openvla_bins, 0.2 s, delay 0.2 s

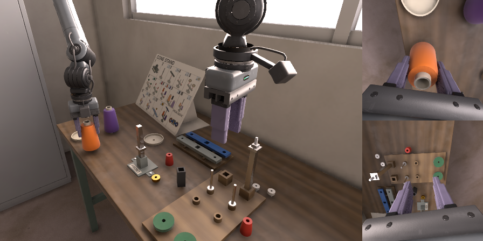R 86 18 446, 0 89 46, -65 35 -68, 42. L -346 40 878, -1 89 46, 91 -18 38, 52. Base. Camera 528, 1 -89 -46

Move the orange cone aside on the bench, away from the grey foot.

128 128 128 128 128 128 113 128 128 128 128 128 128 114 128 128 128
